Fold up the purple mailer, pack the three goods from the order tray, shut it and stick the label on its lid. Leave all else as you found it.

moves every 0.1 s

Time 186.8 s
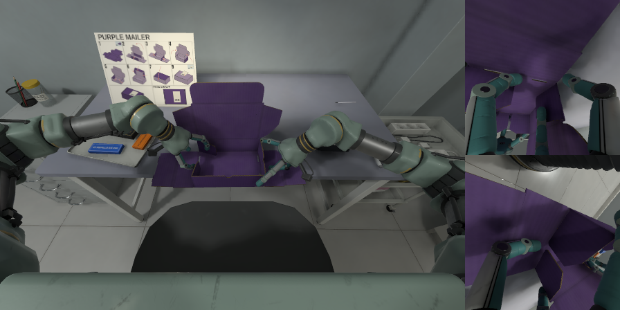C553 R531630335446584504417445509135t500488640i596554629m410553634e620582291 L463624345537591518425518564075t500545647i539477647m461475647e381564299 E500553

R500507498 L450498484490500500500m498502499
L465498489m499502499
Lm501501500
L497499498499500500500
hold
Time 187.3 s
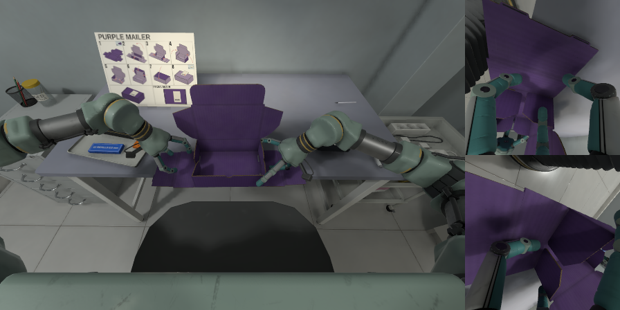C553 R531629335446584504417445509134t500487640i596554629m412551635e620582291 L450624340537592510425524562075t500545647i539478647m460477647e374562291 E500553

hold
hold
hold
Rt500496503i501500500m499501499
Ri501501499m498501499
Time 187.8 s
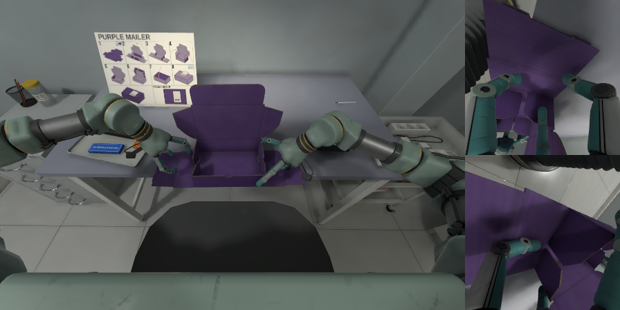C553 R531630335446584504417445509134t500488640i597554628m412551635e620582291 L450624340537592509425524562074t500545647i539478647m461477647e374562291 E500553

Rt500494503i501501499m498501498
Rt500491503i498500501
Rt500487504i497499503m502500501
Rt500484505i495499504m504499503
Rt500483505m506499504
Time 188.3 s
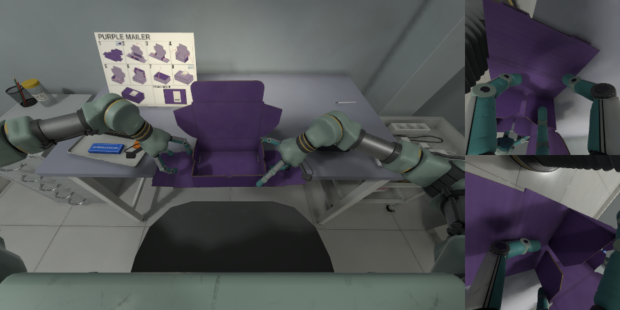C553 R531630335446584504417446509136t500487639i597554628m409551633e620582291 L450624340537592509425524562074t500545647i539478647m461477647e374562291 E500553

hold
hold
hold
L487495484497498492500
L473490467493495485500
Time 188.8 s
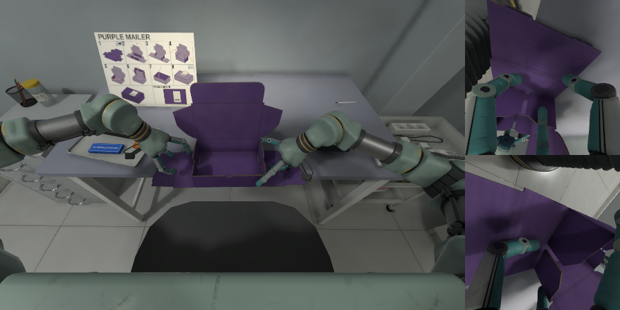C553 R531630335445584504417445509136t500486639i596553629m411551634e620582291 L448624338541591508426528561074t500545647i539478647m461477647e373562290 E500553

L461487453490493479500
L459487450490493477500
L460493452489493476500
L459501455489493474500
L460517461489493473500
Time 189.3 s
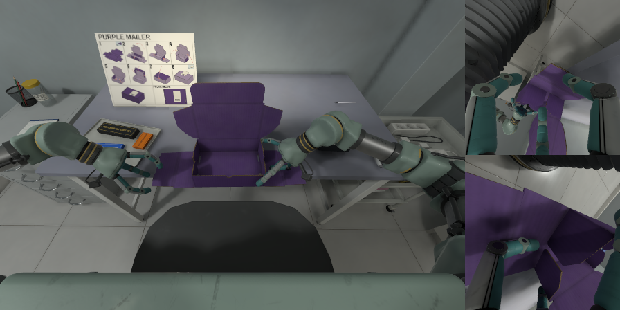C553 R531629335446584504417445509136t500485639i596553629m411551634e620582291 L433620319567575502434558548074t500545647i539478647m461477647e358560260 E500553

L461531468491493472500
L464542476492494473500
L469547482493494475500
L482547491496496482500
L497544500498498490500
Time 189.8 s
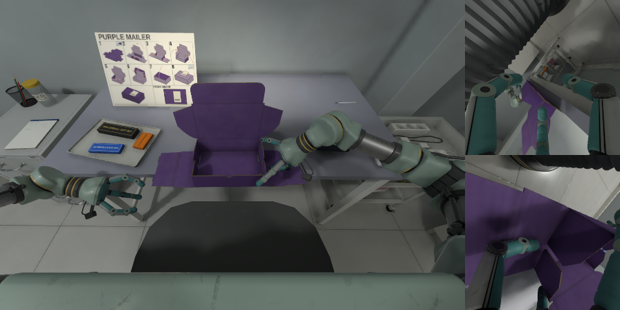C553 R532629335446584504417446509136t500485639i596553629m411551634e620582291 L419638309590543502459585533074t500545647i539478647m461477647e358567253 E500553

L514535507
L526526509e511521521
L536515509
L539504507
L528487505
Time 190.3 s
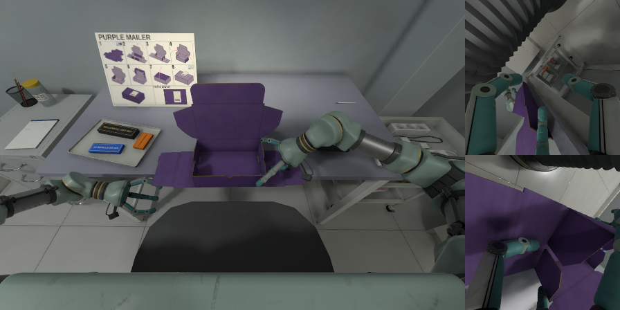C553 R531630335446584504417445509136t500485639i596553629m411551634e620582291 L430647312591542502460585533074t500545647i539478647m461478647e362576261 E500553

L512471502
L501460503499499501500
L502457504497499500500
L507458508495498501500
L511460512493497501500
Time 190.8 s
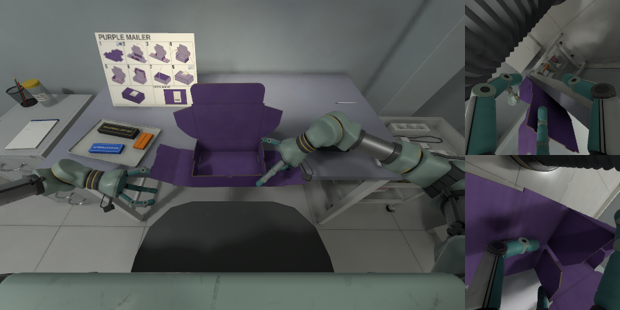C553 R531630335446584504417446509136t500485639i596553629m411551634e620582291 L433632315590543502459586529074t500545647i539478647m462478647e359569258 E500553

L513462517491495502500
L515465520489494503500m499499499
L517467523489494505500
Rt500499505i501501500m500501500 L520470525489494506500
Rt500499506i501502499m501503500 L522472526490494508500m498498500
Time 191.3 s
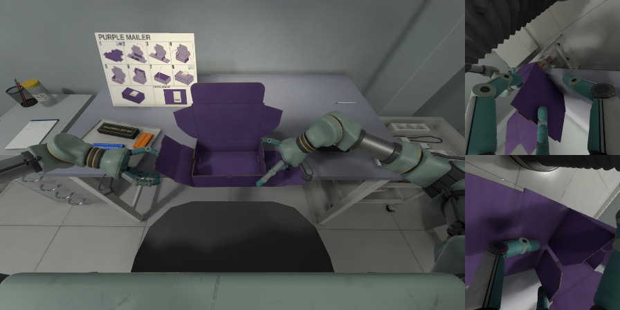C553 R532630335446584504417446510137t500487640i599555627m410551634e620582291 L439618324588548502452587512073t500545647i539478647m462479646e359565262 E500553

Rt500499506m501503500 L523473526490495509500
Rt500494507i499501500m503503501 L525474524492495510500
Rt500488506i502503496m506501503 L528475522494496511500
Rt500484505m509499505 L533479516496497511500m498497501
L536483511497498511500i498499500m499499501
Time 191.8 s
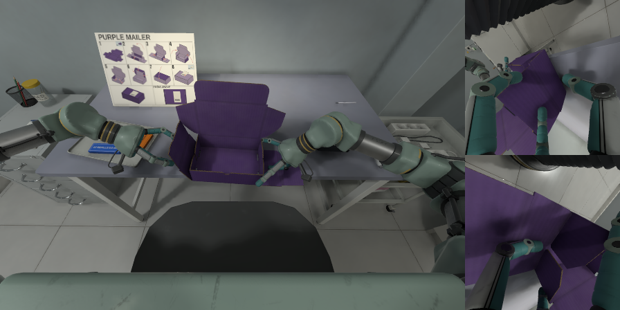C553 R532630335446584505417446510134t500491641i598555627m410552633e620582291 L451608333579561501439579500076t500545647i543479647m460476647e364561274 E500553

L538488506498498510500
Rt500490502i504502495m502500502 L539492503499499510500i495498500m501501500e518487533
Rt500489501m503501502 L536500501500499513500i493498500
Rt500490500m505502503 L531507501500500517500i493497500
Rt500488502m509503505 L521515501500499520500i492497499
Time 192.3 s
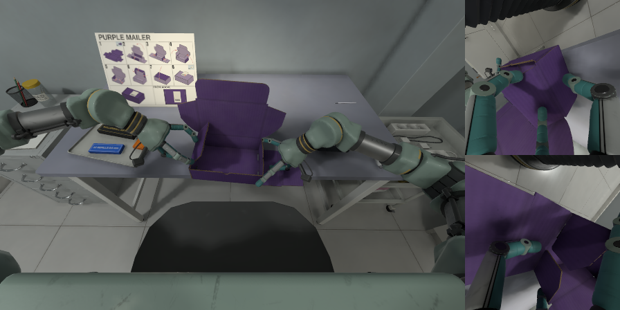C553 R532630335446584505417446511138t500489637i600555626m407551632e620582291 L465608334566576501424566499076t500545647i543482647m461477647e371555288 E500553

Rt500485505m513503507 L513520501500499522500
Rt500482508i502503496m516503508 L507522500500499523500i492495500
L504521500500499522500i490496500
L504517500500499521500i489498499
Rt500497506m503499501 L507513500499499519500i491500499m499504500
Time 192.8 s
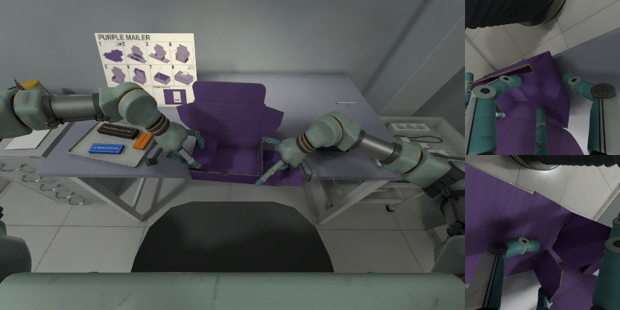C553 R532630336446584505417446512139t500486638i599555626m409552633e620582291 L467616335540592502408540499073t500545647i534474646m463475646e382549301 E500553

Rt500498507m503499502 L510510499499499518500i499502500
Rt500499507i502504496m504499502 L511510499498499518500i505503501m498505501
Rt500494507m506498504 L510510498498499518500
Rt500488507i503502496m508498505 L509510499499500517500m499504501
Rt500485505i503501497m509498506 L506508498499500512500
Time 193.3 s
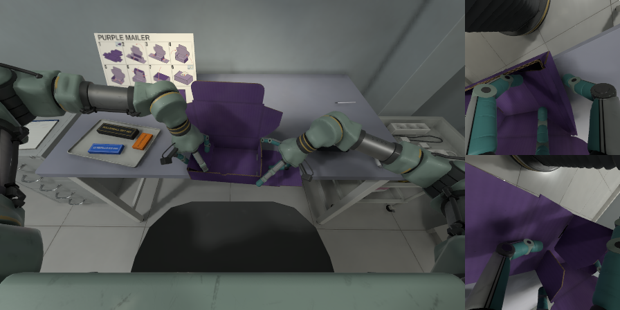C553 R532630335446584504416446511135t500492641i599557625m410552633e620582291 L471620335516599502401516498073t500545647i538477647m461478647e396543312 E500553

Li502500500
hold
Rt500493502i500499500m501501501
Rt500490501
Rt500490500i500499500m502502501
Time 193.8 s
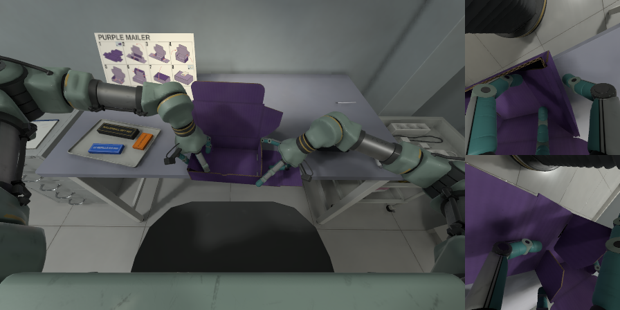C553 R531630335446584505417446511136t500490639i598555627m409552633e620582291 L472620335512599501401512498073t500545647i538477647m461479647e400542314 E500553

Rt500490500i503502497m504502502 L498502500499501501500t500495500i496503500m505503500
R500507497t500488503m507502503 L496507504499506503500t500488500i490507500m511506500
R500508497t500484506i503502496m508502503 L495512510499510506500t500487500
L497516514500510507500t500487500i489507500m511506500e522500511
L501516516500506507500t500487500i489506500m511507500
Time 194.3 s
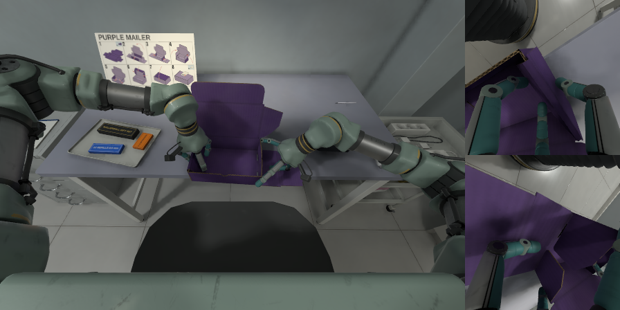C553 R531631335446584505417446511138t500488636i600556625m410552633e620582291 L470624338507600500400507507051t500532647i530482647m471483647e404542316 E500553

Rt500496508i496498504m501499502 L503512515501502506500t500498500i489507500m511507500
Rt500499507 L503508513501500506500t500501499i488508499m511507500
Rt500500507i497498503m502498503 L502505510i488508499m511507499
Rt500492508m504497504 L501503508i488508499m511507499
Rt500483509m506496505 L499502506500500500500t500486496i490507494m510507494
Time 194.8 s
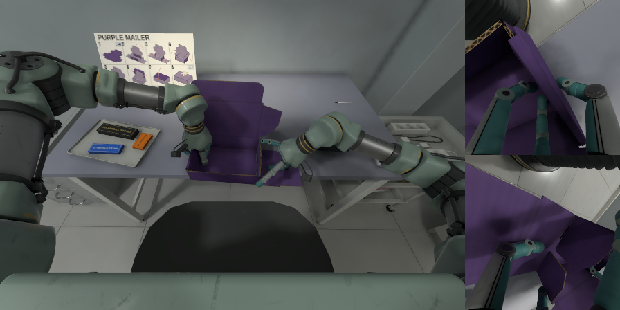C553 R532631335447584504416447510132t500494640i597554628m409552634e619582291 L471627343500600500400500508029t500534647i514491647m486491647e410542320 E500553

Rt500481508m506498504 L497500504t500476492i483511487m517511487
L496499504t500470488i479513481m522513481
L498497503i484510486m517510486
Rt500489501m501504498 L500495503t500476490i484508489m516509489
Rm502507498 L500494503
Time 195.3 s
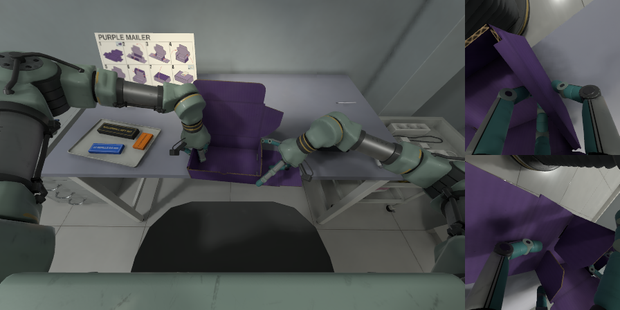C553 R532630335446584505416446511133t500491639i597554628m409549634e620582291 L469627345500600500400500508008t500524645i506496641m495496641e410542319 E500553

Rt500490500m504508498 L499493503t500478490
Rt500489502m506508500 L498494502m516510488
Rt500485505m506508500 L497494501i484510488
Rt500479509m508507502 L497494501t500478489i482511487m517512487
L497494501
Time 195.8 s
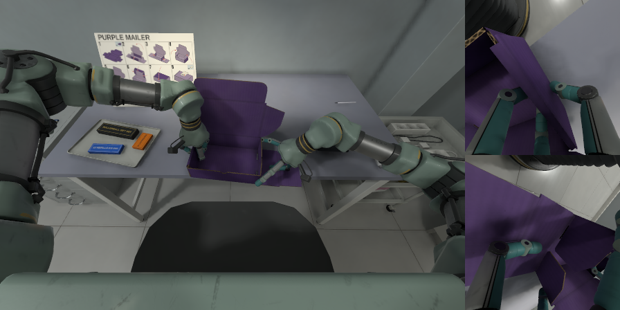C553 R531631335446584505417446512135t500490636i597554628m410554632e620582291 L468626345500600500400500508007t500521645i506495641m495495641e409541319 E500553

L497494501
L498495501i482511487m518511487
Rt500493508m502498503 L498495501t500481490m518511486
Rm503496505 L498495501t500481490
Rt500493508m503494505 Li481511486m519512486
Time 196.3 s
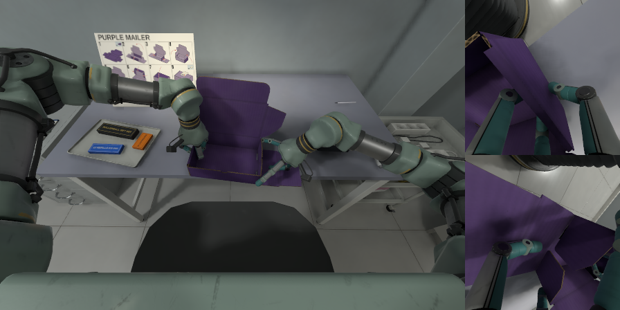C553 R532631335446584505417446512134t500491639i597554628m409552633e620582291 L468625346500600500400500508005t500518645i505496642m495496642e408540319 E500553

Rt500485510m507495507
Rt500479510m510496507 Lt500481490
Rt500478508m510500506 Lm519512485
hold
hold
